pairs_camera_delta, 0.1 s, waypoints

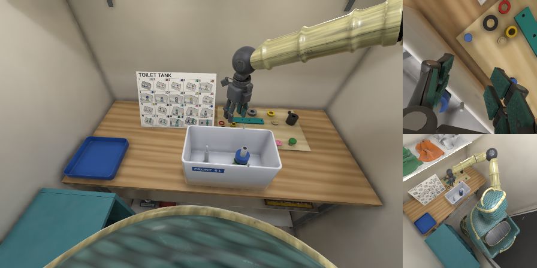R 144 -85 712, 0 66 75, 86 -38 33, 57. Base. Camera 704, 0 -66 -75

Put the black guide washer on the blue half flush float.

position x=-10 y=-13 z=+50 rotation rx=+0.7 ry=-0.1 rz=-0.2 | base forward=+0 left=+0 turn_left=+0.0
